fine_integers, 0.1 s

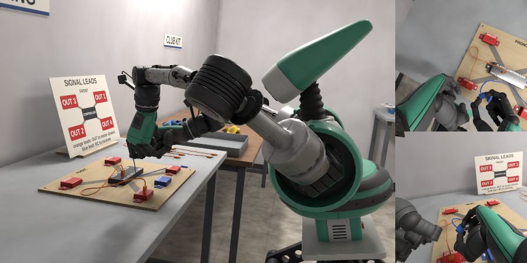R 536 18 120, 38 58 -72, 88 -46 11, 5, tips 18 33 106, 18 60 108, 7 45 63, -10 42 56, -22 42 51. L 505 66 152, -23 -68 -69, -38 -59 71, 11, tips 17 -28 106, 18 -66 108, 6 -43 74, -10 -40 66, -21 -39 60. Base. Camera 122 1085 419, 24 -95 -19, -96 -26 8
53628,1833,12050,-22448,-14352,-9828,453,1769,3256,10644,1815,5955,10766,679,4462,6305,-1006,4239,5608,-2181,4167,5072,50501,6602,15248,22663,-5718,-717,1115,1730,-2848,10614,1767,-6589,10785,585,-4337,7398,-963,-4029,6597,-2125,-3916,5972,0,0,0

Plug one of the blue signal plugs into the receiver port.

53894,2377,12091,-22224,-14451,-10063,0,1771,3836,10364,1942,5237,10412,680,4464,6296,-1054,4189,5670,-2128,4125,5156,50494,6573,15238,22661,-5718,-721,1118,1730,-2827,10623,1761,-6600,10790,577,-4349,7486,-967,-4030,6670,-2098,-3916,6027,5,-12,2
